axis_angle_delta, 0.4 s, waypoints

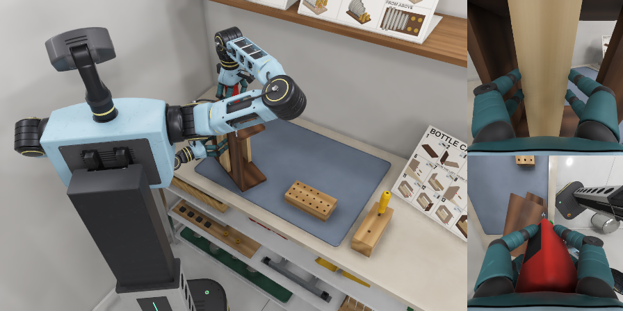R 272 -345 466, -1 3 -100, -77 64 3, 20, tips 20 -17 128, 19 19 130, -19 16 129, -19 -15 129. L 388 -279 189, 47 -88 0, -88 -47 0, 62, tips 18 38 130, 19 -40 131, -19 -40 131, -19 38 131. Base. Camera -820 -357 1291, 71 2 -71, -5 -100 -8

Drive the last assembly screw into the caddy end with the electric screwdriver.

right position: 0.0 0.0 -1.0; rotation: 0.18 0.05 -0.98 1.5; gripper: 0.5; thumb: -0.2 3.1 -1.7; index: 0.2 -4.6 -3.5; middle: 0.0 -4.4 -3.4; ring: 0.0 4.2 -3.3
left position: 0.1 0.0 -0.1; rotation: -0.15 -0.39 0.91 0.7; gripper: 4.8; thumb: 0.0 -3.8 -1.3; index: -0.2 5.7 -2.7; middle: -0.2 5.7 -2.6; ring: -0.2 -5.6 -2.7
base: 0.0 0.0 0.0
